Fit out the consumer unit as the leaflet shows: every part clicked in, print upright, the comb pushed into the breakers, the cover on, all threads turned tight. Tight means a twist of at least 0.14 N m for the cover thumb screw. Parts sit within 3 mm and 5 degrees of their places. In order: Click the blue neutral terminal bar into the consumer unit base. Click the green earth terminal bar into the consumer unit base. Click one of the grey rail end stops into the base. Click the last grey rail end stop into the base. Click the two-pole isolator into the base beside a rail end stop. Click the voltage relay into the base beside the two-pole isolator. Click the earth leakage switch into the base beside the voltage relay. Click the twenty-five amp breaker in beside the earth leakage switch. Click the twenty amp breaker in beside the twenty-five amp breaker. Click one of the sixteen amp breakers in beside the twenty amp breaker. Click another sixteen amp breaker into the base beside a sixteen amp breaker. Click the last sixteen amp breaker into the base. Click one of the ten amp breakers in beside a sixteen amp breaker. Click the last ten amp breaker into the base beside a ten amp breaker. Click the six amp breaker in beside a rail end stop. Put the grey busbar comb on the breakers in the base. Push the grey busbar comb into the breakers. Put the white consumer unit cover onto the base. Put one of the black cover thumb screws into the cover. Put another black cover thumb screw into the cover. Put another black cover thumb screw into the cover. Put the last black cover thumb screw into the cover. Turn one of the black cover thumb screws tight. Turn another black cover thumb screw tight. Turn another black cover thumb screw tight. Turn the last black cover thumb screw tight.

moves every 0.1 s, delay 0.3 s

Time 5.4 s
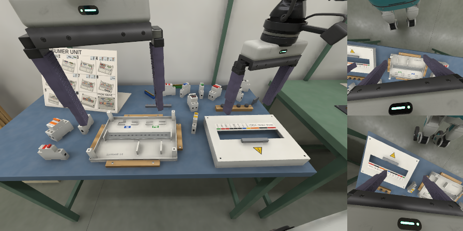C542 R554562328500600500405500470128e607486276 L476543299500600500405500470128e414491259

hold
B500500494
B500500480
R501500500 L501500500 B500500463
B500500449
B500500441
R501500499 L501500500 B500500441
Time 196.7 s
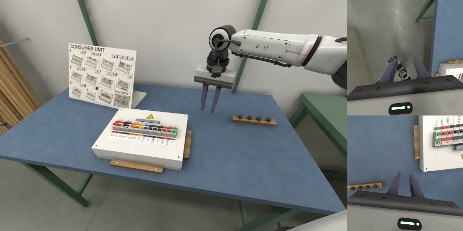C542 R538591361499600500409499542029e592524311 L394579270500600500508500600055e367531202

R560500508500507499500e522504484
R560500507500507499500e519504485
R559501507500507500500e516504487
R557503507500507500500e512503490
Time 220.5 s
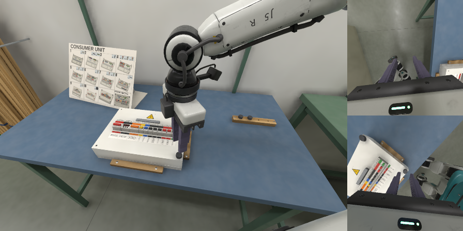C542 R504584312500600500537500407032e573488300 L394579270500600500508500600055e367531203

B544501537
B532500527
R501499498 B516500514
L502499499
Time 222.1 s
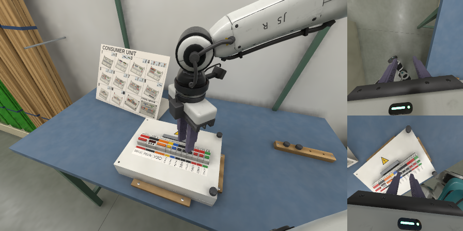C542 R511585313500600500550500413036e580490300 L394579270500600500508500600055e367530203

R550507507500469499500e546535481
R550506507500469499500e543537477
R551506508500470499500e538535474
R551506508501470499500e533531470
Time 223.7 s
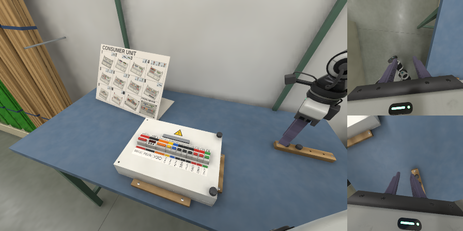C542 R600596325499600500569501573036e634544260 L394579270500600500508500600055e367530203

R522512504501487499500e500505497
R513510503500492499500e500504498
R506508502500496499500e500501499
R502505501e500501499
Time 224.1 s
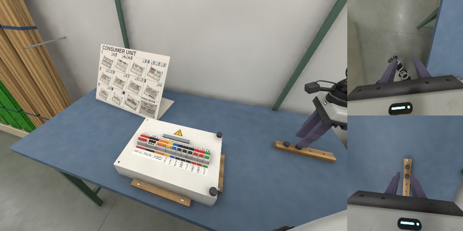C542 R617601328499600500539501592036e635546256 L394579270500600500508500600055e367530203

hold
hold
hold
hold
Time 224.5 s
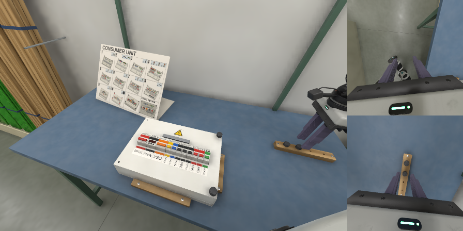C542 R621605329500600499531501595036e635547256 L394579270500600500508500600055e367530203

hold
R499500499
hold
R500500499
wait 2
R500508500
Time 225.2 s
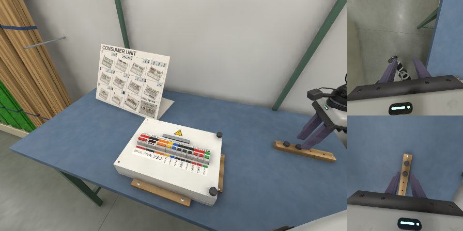C542 R620605328500600500531500595036e635547256 L394579270500600500508500600055e367530203

R500515500
R500515500
R500512500501501500464
hold
R500501500
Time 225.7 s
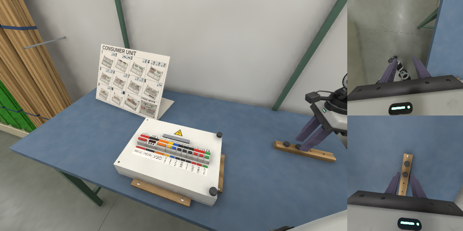C542 R620608328500600499531500595036e635547255 L394579270500600500508500600055e367530203

R500500500
hold
hold
R500499500
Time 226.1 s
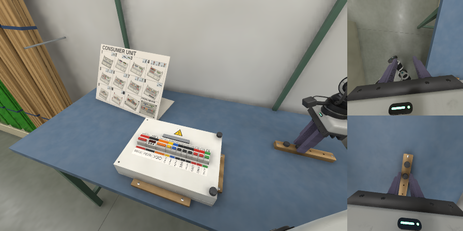C542 R620611328500600500532500595028e635547254 L394579270500600500508500600055e367530203

R500495500
R500488500
R499476500
R498467500500499500500
R494464499499497500500
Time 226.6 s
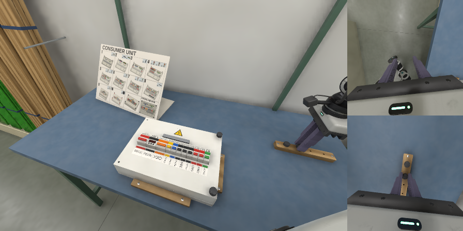C542 R620610328500600500532500595018e635547254 L394579270500600500508500600055e367530203

R488465499499493500500e498497511
R474471497500485500500e498496511
R461480495500479500500
R453489493499475500500
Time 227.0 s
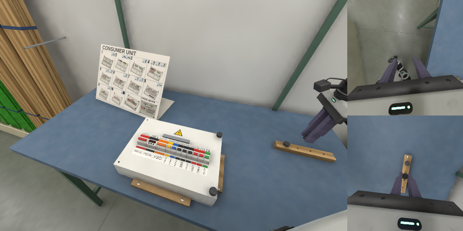C542 R618595328500600500529500596018e635546256 L394579270500600500508500600055e367530203

R449494494499473500500
R448498494499472501500
R448500493499472501500
R448500493500472501500
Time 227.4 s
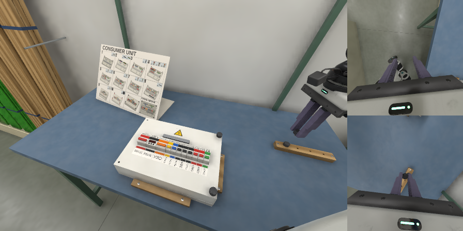C542 R601587326501600500495500600018e634543261 L394579270500600500508500600055e367530203

R447500494500472502500
R447501494500472502500
R448501494500472501500e482473529
R448500494500472501500
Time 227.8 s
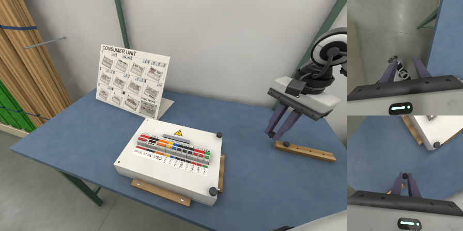C542 R581587323501600500458501591018e631535270 L394579270500600500508500600055e367530203

R447499494500472501500
R447501493499472501500
R447501494499472501500e464479532
R447500494500472502500e460480529
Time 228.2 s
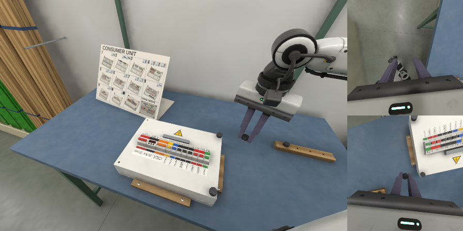C542 R557587320501600500424501565018e623524284 L394579270500600500508500600055e367530203

R447500494500472502500e458484527
R447500494500472501500e455488526
R446500495500472501500e454490523
R447500494500472502500e452493519
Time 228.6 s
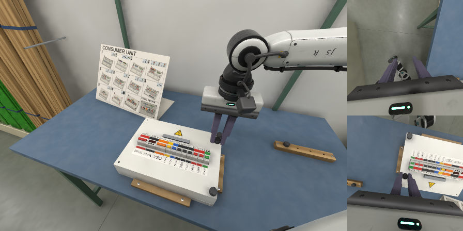C542 R531587317501600500402501521018e606513298 L394579270500600500508500600055e367530203

R447500494500472501500
R447500494500472501500
R448501494500472501500
R448500494500472501500
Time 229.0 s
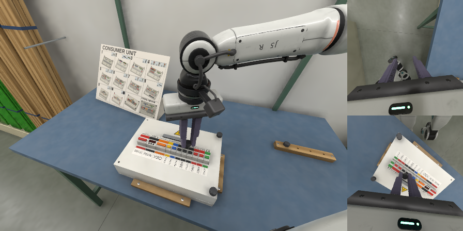C542 R508587314501600500402501478018e585508309 L394579270500600500508500600055e367530203

R448500494500472501500e451504503
R448502494500473501500e452504499
R450503494500473501500e453506496
R455506495501476502500
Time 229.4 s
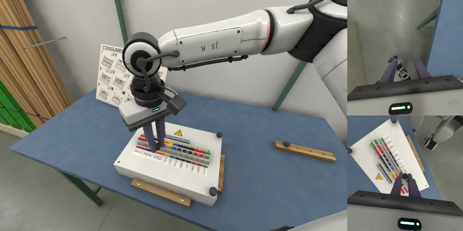C542 R485587311501600499421501438018e561510314 L394579270500600500508500600055e367530203

R461510496501480502500
R471513498501484501500
R480515499501489501500
R489514500500495501500
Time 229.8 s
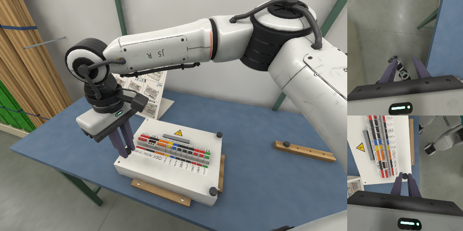C542 R464589308501600499451500413018e540513313 L394579270500600500508500600055e367530203

R496510501500498500500
R499505501
R500502500
hold
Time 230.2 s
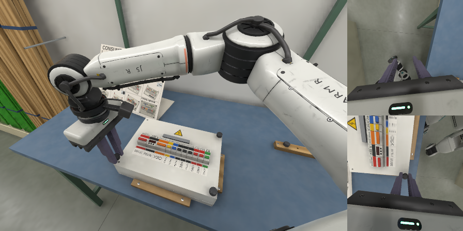C542 R456595307500600500464500407018e531518311 L394579270500600500508500600055e367530203

hold
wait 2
R500502500
R501503500500500501500
R501503499
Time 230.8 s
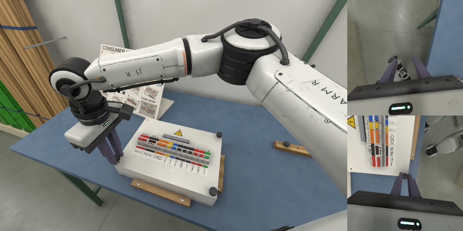C542 R456596307500600500464500407018e530519311 L394579270500600500508500600055e367530203

R500503500
R500503500
R500503500
R500504500
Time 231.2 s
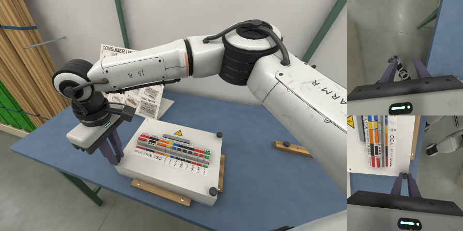C542 R456597307499600500464500407018e531519311 L394579270500600500508500600055e367530203

R500504500
hold
hold
R500501500500513500500
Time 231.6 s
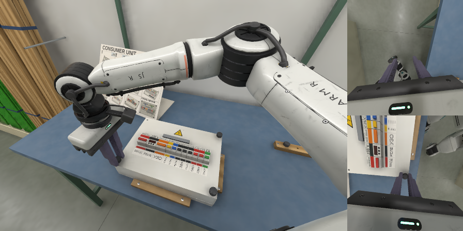C542 R456598307500600500464500407018e531520312 L394579270500600500508500600055e367530203

R500500500500528500500
R500500500500541500500
R500501500500550500500e497492497
R500501500500554500500
